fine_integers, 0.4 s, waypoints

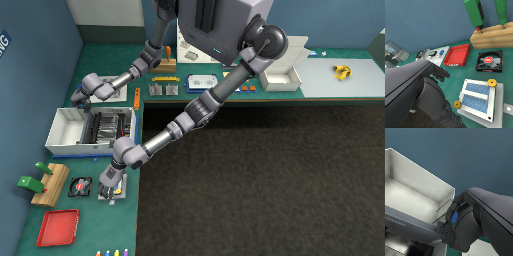R 471 -463 143, 0 0 -100, 57 -82 0, 0, tips 15 35 108, 21 53 110, 5 44 66, -12 41 59, -28 39 53. L 633 -22 150, 0 0 -100, -100 0 0, 96, tips 15 12 123, 26 -105 124, 5 -106 125, -16 -106 122, -40 -102 103. Base. Camera 680 378 1067, -46 -29 -84, -63 77 8
47104,-46334,14273,-29980,-9314,32,0,1541,3547,10828,2142,5328,10956,500,4372,6631,-1157,4134,5892,-2756,3945,5289,63315,-2185,14973,22215,-22212,-3,9600,1502,1195,12310,2592,-10541,12444,500,-10618,12530,-1612,-10638,12167,-3972,-10202,10318,0,0,0

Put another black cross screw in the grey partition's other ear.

47172,-46354,13837,-29981,-9313,26,34,1603,3822,10685,2146,5020,10783,500,4372,6677,-1142,4086,5930,-2723,3906,5328,63311,-2184,14973,22214,-22212,-3,9600,1500,1194,12310,2592,-10540,12445,500,-10616,12531,-1612,-10637,12166,-3972,-10202,10319,12,1,0
